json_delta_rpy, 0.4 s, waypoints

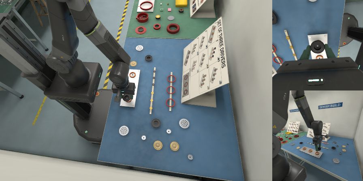R 379 -96 82, 0 -1 -100, -100 0 0, 49. Base. Camera 551 -449 840, -14 46 -88, 99 13 -9

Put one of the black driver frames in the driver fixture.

{"arm": {"position": {"x": -3.0, "y": 14.3, "z": -6.7}, "rotation": {"roll": 0.4, "pitch": 0.0, "yaw": 0.0}, "grip": 0.38}, "base": {"forward": 0.2, "left": -0.1, "turn_left": 0.0}}
